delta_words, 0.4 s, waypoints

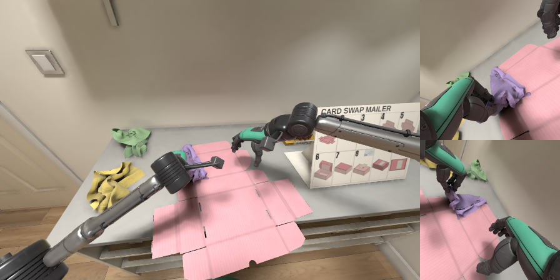R 129 366 336, 1 100 0, -67 0 74, 78, tips 15 0 125, 21 93 126, 4 94 126, -12 94 122, -27 95 107. L -88 411 292, -3 99 11, 24 12 -96, 0, tips 16 -38 125, 22 -52 126, 4 -49 125, -12 -47 122, -27 -88 110. Base. Head -6 33. Camera 489, 1 66 75, 100 -1 0

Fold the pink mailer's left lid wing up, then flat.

R down 1 near 1 cw 1 close 1t500500500i500500500r500500500l500500500 L left 10 up 20 away 60 tipaway 7 tipleft 2t505458475i496528486m502512493r500500500l500500500 B500500500 E501500
